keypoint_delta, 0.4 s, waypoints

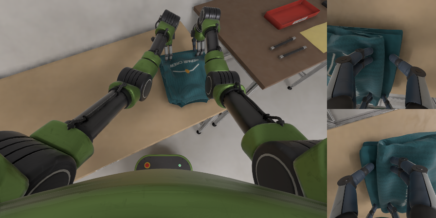R 197 662 672, 4 99 -16, 27 -17 -95, 36, tips 0 -26 145, 12 27 147, -12 27 147. L 21 662 638, 3 98 -17, -18 17 97, 36, tips 0 26 145, 12 -27 147, -12 -28 146. Base. Head 0 66. Camera 740, 0 92 40, 100 0 0

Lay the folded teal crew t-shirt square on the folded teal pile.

R502500494503498485495503514t500508500i500492500m500492500 L501501494503497486498501514t500492500i500507500m500506500 B500500500
